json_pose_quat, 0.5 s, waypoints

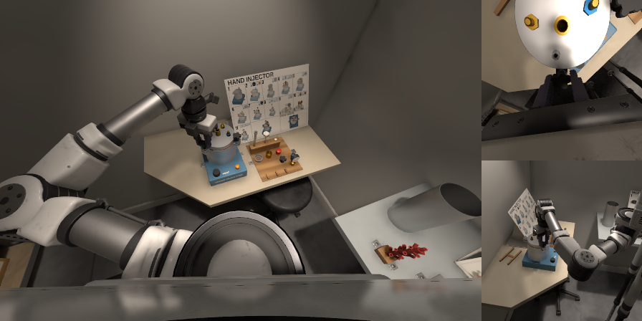R 626 125 187, 0 0 -100, -39 -92 0, 30. Base. Head -1 55. Camera 242 -1 621, 57 -1 -82, -2 -100 0
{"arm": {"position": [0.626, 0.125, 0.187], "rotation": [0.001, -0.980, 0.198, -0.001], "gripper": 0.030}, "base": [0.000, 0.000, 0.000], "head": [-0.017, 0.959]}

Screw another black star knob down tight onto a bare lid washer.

{"arm": {"position": [0.625, 0.124, 0.188], "rotation": [0.001, -0.994, 0.111, -0.001], "gripper": 0.045}, "head": [-0.018, 0.959]}
